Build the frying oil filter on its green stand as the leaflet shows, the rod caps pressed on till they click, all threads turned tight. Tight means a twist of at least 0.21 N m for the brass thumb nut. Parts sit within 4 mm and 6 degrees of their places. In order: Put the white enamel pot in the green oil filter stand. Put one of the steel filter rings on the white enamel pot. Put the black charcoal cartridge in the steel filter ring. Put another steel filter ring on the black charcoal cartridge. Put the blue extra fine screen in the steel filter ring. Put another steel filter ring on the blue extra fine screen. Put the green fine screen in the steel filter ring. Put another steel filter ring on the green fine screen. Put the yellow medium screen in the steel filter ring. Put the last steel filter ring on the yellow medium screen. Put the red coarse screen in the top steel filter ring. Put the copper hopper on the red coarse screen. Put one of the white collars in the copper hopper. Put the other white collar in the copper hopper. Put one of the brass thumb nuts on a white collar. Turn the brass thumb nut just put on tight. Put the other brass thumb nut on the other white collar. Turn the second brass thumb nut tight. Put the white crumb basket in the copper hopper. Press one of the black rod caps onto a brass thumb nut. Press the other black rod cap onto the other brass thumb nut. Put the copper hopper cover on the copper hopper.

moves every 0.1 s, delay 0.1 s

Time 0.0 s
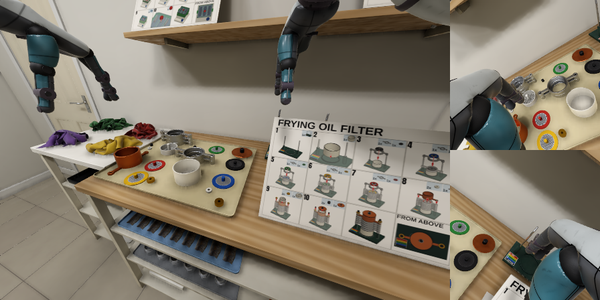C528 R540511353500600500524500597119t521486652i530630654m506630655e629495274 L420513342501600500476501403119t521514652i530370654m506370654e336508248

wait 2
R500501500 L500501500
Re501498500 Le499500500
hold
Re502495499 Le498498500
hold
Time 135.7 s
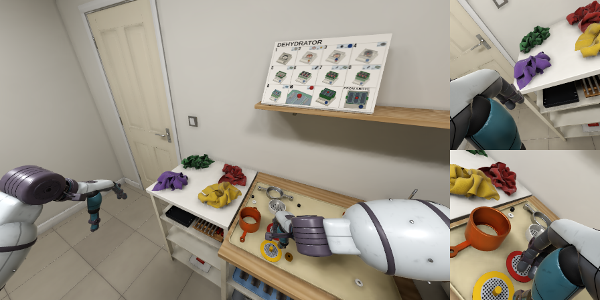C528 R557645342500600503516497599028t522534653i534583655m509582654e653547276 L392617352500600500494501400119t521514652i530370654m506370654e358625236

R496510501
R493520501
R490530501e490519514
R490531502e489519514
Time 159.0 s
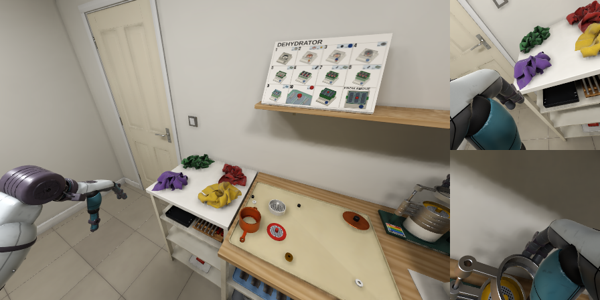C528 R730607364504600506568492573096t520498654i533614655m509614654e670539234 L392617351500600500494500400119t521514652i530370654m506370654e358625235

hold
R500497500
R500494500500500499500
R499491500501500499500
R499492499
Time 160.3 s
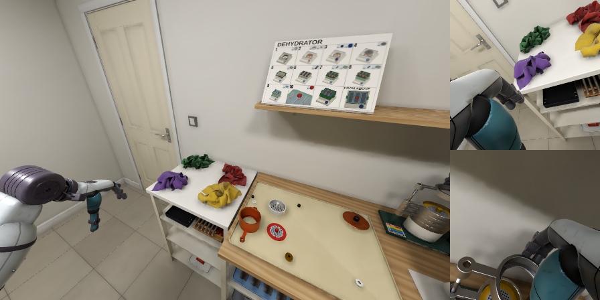C528 R729604364507599508569490572096t520498654i533614655m509614654e671539233 L392617351500600500494500400119t521514652i530370654m506370654e358625235

hold
hold
R501503501
R501506502499499501500
R501508502498499502500t502525502
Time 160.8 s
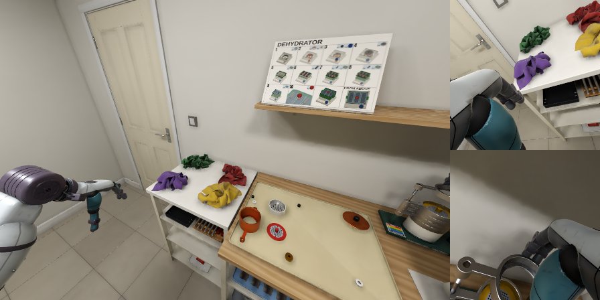C528 R729605364509599507570489571096t520498654i533614655m509614654e670539234 L392617351500600500494500400119t521514652i530370654m506370654e358625235

R501506501498500501500
R500503500
hold
hold
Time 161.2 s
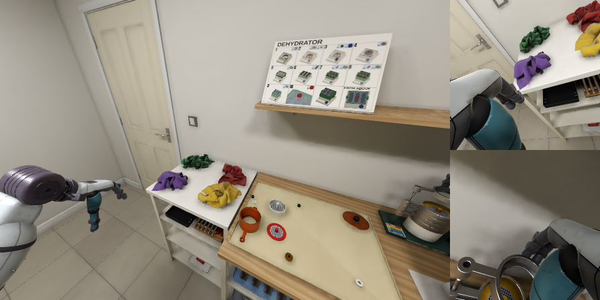C528 R730607364507600505569491571096t520498654i533614655m509614654e670539235 L392617351500600500494500400119t521514652i530370654m506370654e358625235

R500500500
hold
hold
hold
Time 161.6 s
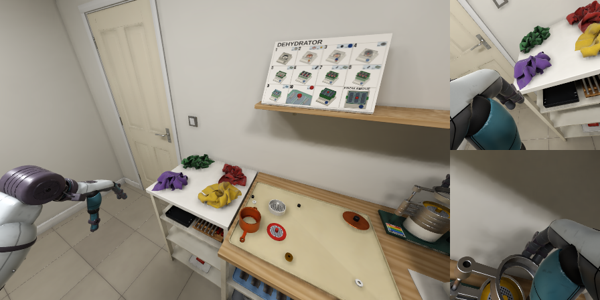C528 R730607364507600505569491571096t521498654i533614655m509614654e670539235 L392617351500600500494500400119t521514652i530370654m506370654e358625235

R500504500499500501500
R500509501e498498505
R500517501
R500521501
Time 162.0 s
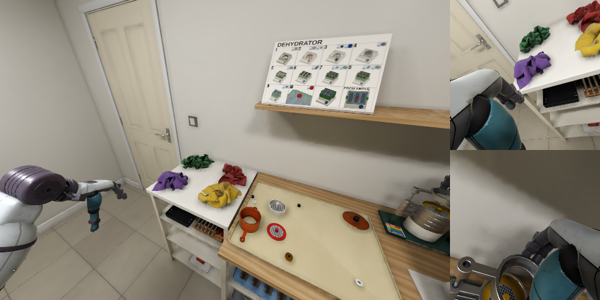C528 R730610364506600504569493572096t521498654i533614655m509614654e670539236 L392617352500600500494501400119t521514652i530370654m506370654e358625236

R500526500
R500525500
R499519500
R499514500
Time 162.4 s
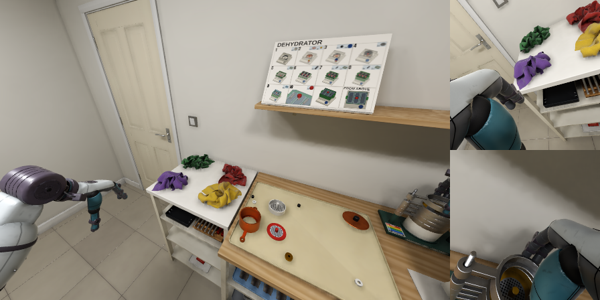C528 R730621365506600504569493572096t520498654i533614655m509614654e670543238 L392617352500600500494500400119t521514652i530370654m506370654e358625235

hold
R500502500
Rt503525501
hold
hold
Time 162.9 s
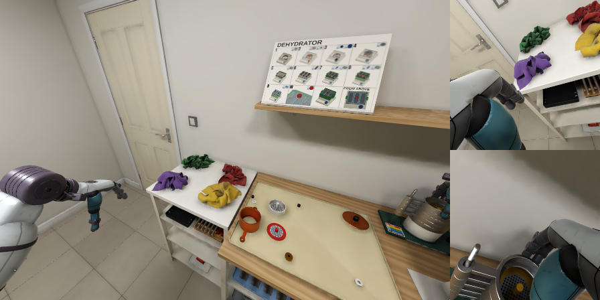C528 R730622365507600504569492572096t521498654i533614655m509614654e670544238 L392617352500600500494500400119t521514652i530370654m506370654e358625236

Rt501513502i500494501m500493500
Rt500500501i500500501m500499500
Rt500499500i500501500m500501500
hold
Rt500501500i500501500m500501500
Rt500500501i500501500m500501500
Rt500496500i500505500m500505500
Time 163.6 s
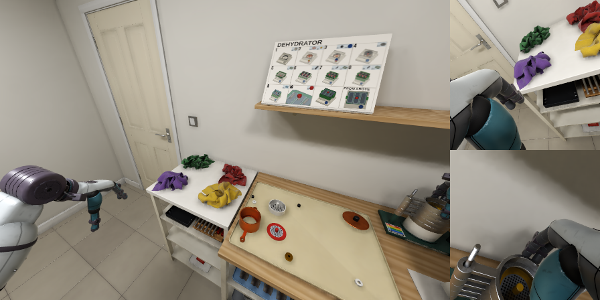C528 R730622365507600504569492572101t520495654i533616655m509616655e670543238 L392617352500600500494500400119t521514652i530370654m506370654e358625235

Rt501493499i500508500m500510500
Rt501494498
Rt501497500i500504500
Rt500501500
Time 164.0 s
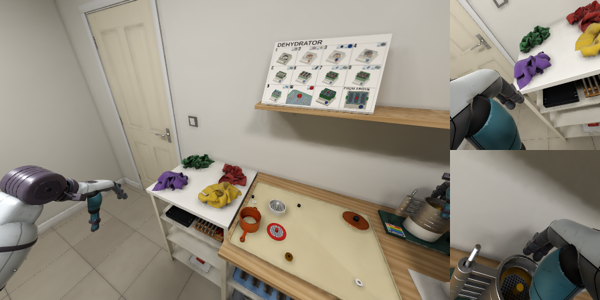C528 R730622365507600504570492571116t521488652i534624655m509625655e670543238 L392617352500600500494500400119t521514652i530370654m506370654e358625235

R500500500t500502501
Rt500502501
hold
hold
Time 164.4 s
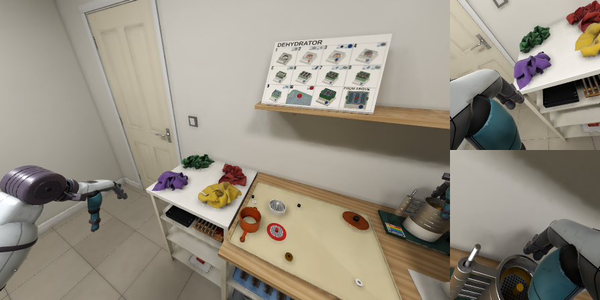C528 R730622365507600504570492571116t521490653i534626655m509626655e670543238 L392617352500600500494500400119t521514652i530370654m506370654e358625236

R500488500
R497475500t500501500i500501499m500498500e501489496
R483464500t500505500i500497500m500495500
R466464500499499500500t500508500i500494499m500492500
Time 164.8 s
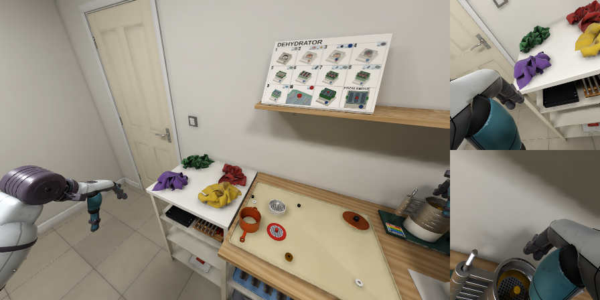C528 R729616364507600505570492571114t521491653i534625655m509625654e670540236 L392617352500600500494500400119t521514652i530370654m506370654e358625235

R453466500499496500500t500510500i500491500m500490500
R448470500499493501500i500491500m500489500
R445477500499492501500t500505499i500490500m500489500e502492484
R443481501499493501500t500506500i500490500m500489500e501492488
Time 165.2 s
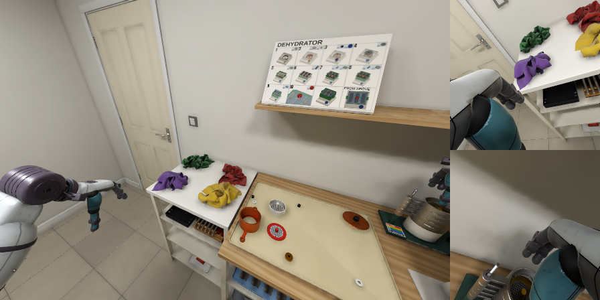C528 R713604364507600504566492575093t521501654i533616655m509614654e671538230 L392617352500600500494500400119t521514652i530370654m506370654e359625235

R441487501499494501500t500509500i500490500m500490500e500493491
R440493500499495502500t500511500i500490500m500490500
R440500500499495501500t500510500i500489500m500489500
R439508500499495501500t500510500i500489500m500489500
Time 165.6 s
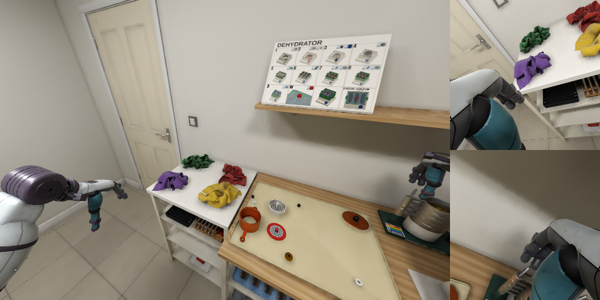C528 R690598365506600505559493580070t521511653i533602655m509600655e672536226 L392617352500600501494501400119t521514652i530370654m506370654e359625236

R440512500499494501500t500510500i500489500m500489500e500500503
R441512501500493502500t500510500i500489500m500489500e499496506
R442515500499493502500t500510500i500494500m500495500
R442516500499493501500t500510500i500494500m500496500
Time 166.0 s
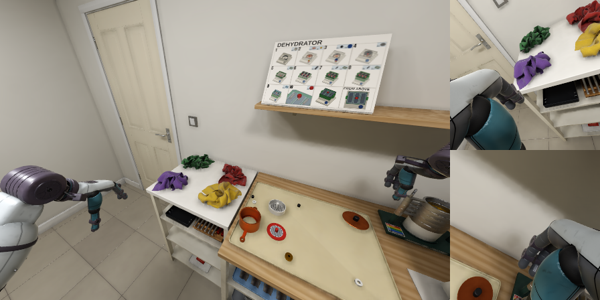C528 R666602364505600504553494585043t521523653i533588655m509586655e671535227 L392617352500600500494500400119t521514652i530370654m506370654e358625235

R442519500499493501500t500502499i500497499m500497499
R443521501500493501500t501509498i500492498m500494498e497501517
R444522501500493501500t500502500i500499500m501500500e496500519
R444523500500493501500t500502500m501500500e495500522
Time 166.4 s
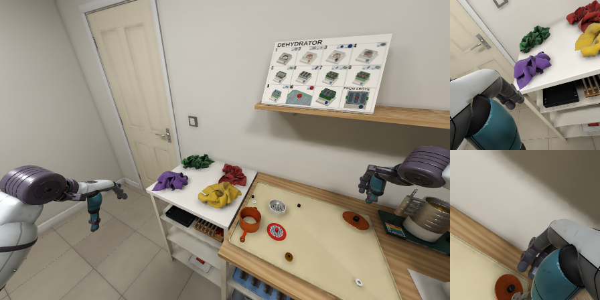C528 R640610364504600505544494590026t522534652i533580654m509579653e670536234 L392617352500600500494500400119t521514652i530370654m506370654e358625235

R444524499499494501500t500507499i499497500m500498500e495502524
R444525500499494501500t500499500i500501500m500501500e494504527
R445525500499493501500t499498501m500502501e492505529
R446524501500493501500e491505529
